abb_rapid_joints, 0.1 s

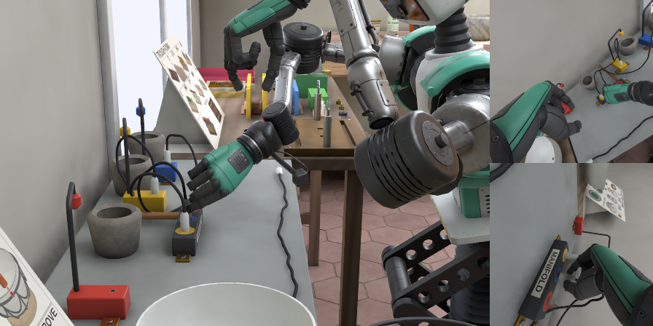R joints 111 10 -108 103 -151 49 -156, 537 160 915, 79 -7 -61, 9 100 1, 4, tips 14 33 124, 16 60 126, 6 45 63, -10 43 56, -22 41 51. L joints 94 64 -30 121 84 -115 46, 415 265 1158, 0 -1 -100, -100 1 0, 16, tips 15 -26 124, 15 -68 125, 6 -44 74, -9 -40 66, -21 -39 59. Torso joints 187. Base. Camera 320 1241 1343, 10 -95 -30, -99 -11 -1
T_ROB_R: MoveAbsJ [111.4,10.2,-107.9,103.4,-150.7,48.9,-155.9], vmax, fine, tool0;
T_ROB_R: g_MoveTo 4.4;
T_ROB_R: Set_thumb [14.1,33.1,124.1];
T_ROB_R: Set_index [15.6,60.4,126.1];
T_ROB_R: Set_middle [6.3,44.7,63.1];
T_ROB_R: Set_ring [-9.7,43.0,56.2];
T_ROB_R: Set_little [-21.6,41.4,50.7];
T_ROB_L: MoveAbsJ [94.3,63.8,-30.0,121.0,84.2,-114.6,45.9], vmax, fine, tool0;
T_ROB_L: g_MoveTo 15.5;
T_ROB_L: Set_thumb [14.9,-25.6,124.5];
T_ROB_L: Set_index [15.3,-68.3,125.5];
T_ROB_L: Set_middle [6.2,-44.0,74.2];
T_ROB_L: Set_ring [-9.4,-39.6,66.2];
T_ROB_L: Set_little [-20.8,-38.7,59.2];
Set_torso [187.0];
Set_base [0.0,0.0,0.0];

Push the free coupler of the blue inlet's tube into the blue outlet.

T_ROB_R: MoveAbsJ [113.9,9.5,-105.7,99.3,-135.2,47.2,-159.9], vmax, fine, tool0;
T_ROB_R: g_MoveTo 6.3;
T_ROB_R: Set_thumb [14.1,31.1,123.1];
T_ROB_R: Set_index [15.6,62.4,125.1];
T_ROB_R: Set_middle [6.1,45.1,63.1];
T_ROB_R: Set_ring [-9.9,42.3,56.9];
T_ROB_R: Set_little [-20.9,41.5,51.4];
T_ROB_L: MoveAbsJ [94.3,63.8,-30.1,121.1,84.1,-114.6,45.9], vmax, fine, tool0;
T_ROB_L: Set_thumb [14.9,-25.7,124.5];
T_ROB_L: Set_index [15.6,-68.0,125.7];
T_ROB_L: Set_middle [6.2,-44.1,74.4];
T_ROB_L: Set_ring [-9.5,-39.7,66.2];
T_ROB_L: Set_little [-20.6,-38.6,59.2];
